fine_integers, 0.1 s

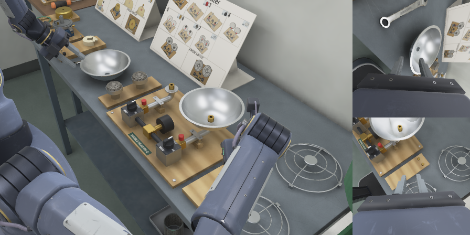R 503 -292 132, 29 48 -83, 86 -51 1, 26. L 411 460 58, 58 -34 -74, 64 -37 67, 42. Base. Camera 39 -691 765, 44 62 -65, 81 -58 -1
50287,-29168,13193,-24010,-13640,-7349,2644,41109,45994,5757,21348,12256,4677,4152,0,0,0

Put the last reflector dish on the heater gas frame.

50302,-29156,13190,-24010,-13640,-7346,2644,42078,45498,4487,21342,12258,4688,4152,11,-4,-1
